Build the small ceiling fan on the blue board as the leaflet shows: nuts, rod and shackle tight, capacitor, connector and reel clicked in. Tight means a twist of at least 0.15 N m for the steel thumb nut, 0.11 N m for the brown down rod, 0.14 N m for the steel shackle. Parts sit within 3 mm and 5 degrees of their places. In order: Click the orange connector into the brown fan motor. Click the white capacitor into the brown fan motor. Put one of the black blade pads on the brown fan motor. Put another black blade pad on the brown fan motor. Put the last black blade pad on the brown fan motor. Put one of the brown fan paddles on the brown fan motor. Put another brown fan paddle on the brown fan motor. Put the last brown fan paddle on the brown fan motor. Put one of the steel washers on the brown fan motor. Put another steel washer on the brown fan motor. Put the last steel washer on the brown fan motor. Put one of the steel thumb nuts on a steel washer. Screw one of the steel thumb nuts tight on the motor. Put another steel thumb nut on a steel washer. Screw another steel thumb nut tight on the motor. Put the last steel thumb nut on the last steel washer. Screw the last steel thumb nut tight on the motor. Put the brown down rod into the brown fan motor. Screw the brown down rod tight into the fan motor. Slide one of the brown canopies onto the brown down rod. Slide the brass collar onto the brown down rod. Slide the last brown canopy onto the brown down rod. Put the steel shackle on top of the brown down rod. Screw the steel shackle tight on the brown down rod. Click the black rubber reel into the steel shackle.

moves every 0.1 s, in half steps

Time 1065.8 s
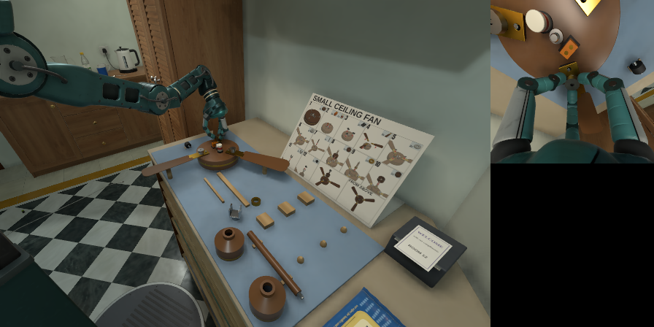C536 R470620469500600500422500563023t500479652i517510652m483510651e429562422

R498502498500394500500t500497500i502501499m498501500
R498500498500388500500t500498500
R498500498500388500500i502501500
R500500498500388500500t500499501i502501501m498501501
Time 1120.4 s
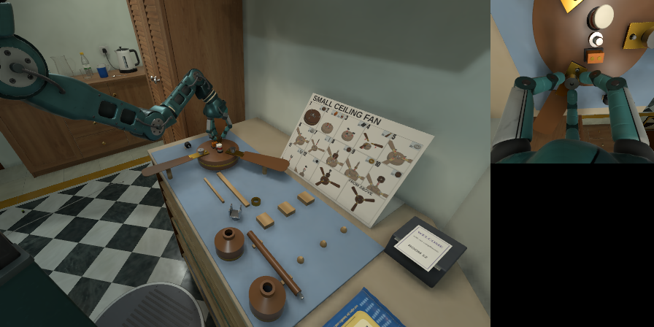C536 R470620469499600500401499490029t500477652i520511652m481511652e425580411

R502500500502400500500m498501501
R502500500502428498500i501501500
R502500498502468498500
hold
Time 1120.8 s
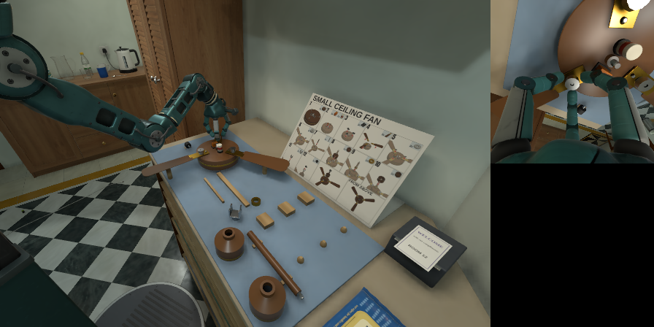C536 R470620469500600500418500442032t500476652i521512652m479512653e425585405

hold
hold
hold
R500500500500502502500t500503501i497498500m504498500
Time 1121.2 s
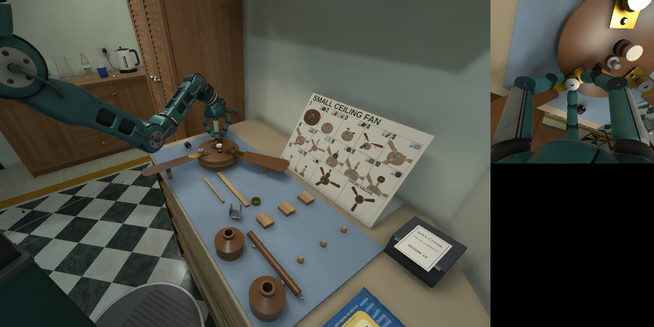C536 R470620469500600500418500442032t500476652i521512652m479512653e425585405

R500500500500504500500t500504500i496498500m505497500
R500500500500506500500t500504500i496498500
R498500500500506500500t500505500i496498500m504497500
R500500500500508500500t500502500i498499500m501499499
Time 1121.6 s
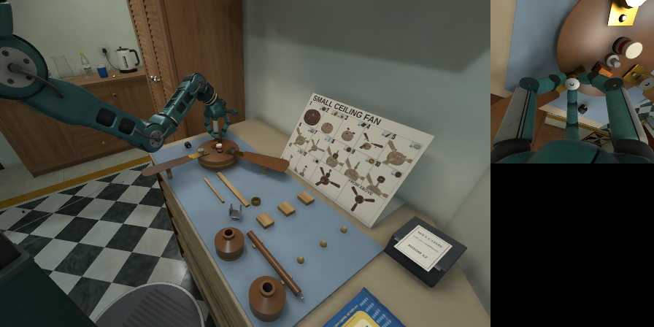C536 R470620469500600500416500446022t500480653i517510652m483510653e425585405

R500502500500518500500t500506497i492495496m510495495
R500502500498550500500t500511494i486492492m516491491
R500502500498582500500t500514493i483490490m519489489
R500500500500596500500t500515492i482490489m519489488
